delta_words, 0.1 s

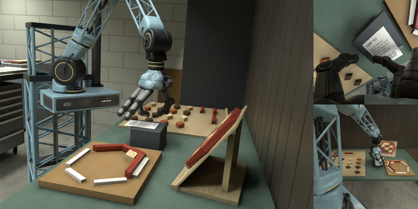R 3 260 995, 1 100 -1, -86 0 -51, 34, tips 0 -30 158, 30 124 157, 0 27 160, -30 125 157. Base. Camera 361, 1 21 98, 100 -6 0

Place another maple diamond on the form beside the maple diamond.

R right 15 away 63 cw 5 close 1t500500500i500499501m500500500r500500500 B500500500
